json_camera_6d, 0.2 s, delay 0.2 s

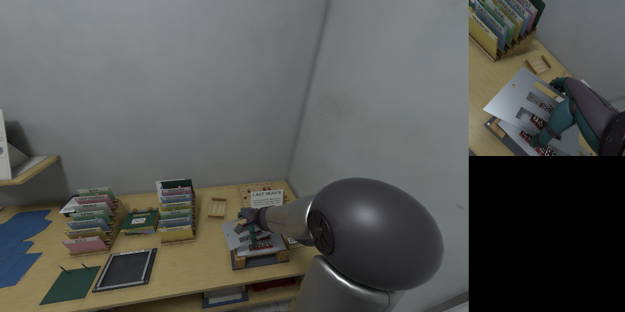R 53 316 679, -4 85 53, -38 -50 78, 96, tips 15 -18 119, 21 113 120, 4 113 122, -12 112 119, -29 105 102. Base. Camera 785, 0 -84 -54
{"arm": {"position": [0.053, 0.316, 0.679], "rotation": [-0.924, 0.169, -0.342, -0.380, -0.502, 0.777], "gripper": 0.096, "thumb": [0.015, -0.018, 0.119], "index": [0.021, 0.113, 0.120], "middle": [0.004, 0.113, 0.122], "ring": [-0.012, 0.112, 0.119], "little": [-0.029, 0.105, 0.102]}, "base": [0.000, 0.000, 0.000]}

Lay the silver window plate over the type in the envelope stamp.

{"arm": {"position": [0.113, 0.350, 0.696], "rotation": [-0.989, 0.043, -0.139, -0.141, -0.533, 0.834], "gripper": 0.096, "thumb": [0.014, -0.013, 0.120], "index": [0.021, 0.108, 0.122], "middle": [0.004, 0.110, 0.122], "ring": [-0.012, 0.106, 0.121], "little": [-0.029, 0.105, 0.102]}, "base": [0.000, 0.000, 0.000]}
